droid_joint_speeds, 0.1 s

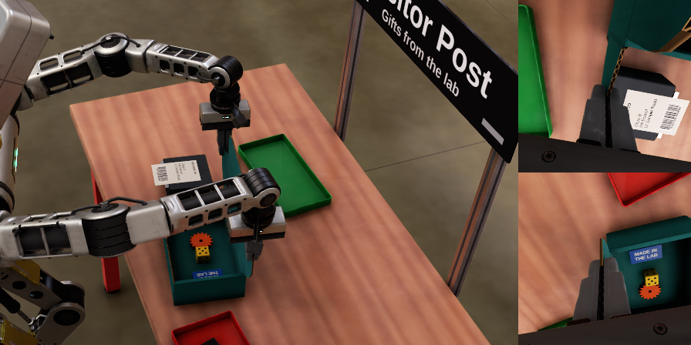R joints 116 25 -124 49 -53 88 -75, 584 -243 998, -1 9 -100, -100 -3 0, 2. L joints 104 12 -93 50 -76 96 -50, 572 88 998, 0 -9 -100, -100 -3 0, 2. Torso joints 333. Base. Camera 338 -1312 2239, 17 72 -68, 98 -17 6

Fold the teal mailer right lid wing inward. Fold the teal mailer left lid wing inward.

[0.33, 0.35, -0.16, 0.88, -0.01, -0.37, 1.56, 1.00, 0.09, 0.31, -0.04, 0.76, 0.03, -0.17, 1.64, 1.00, 0.000, 0.000, 0.000, 0.00]
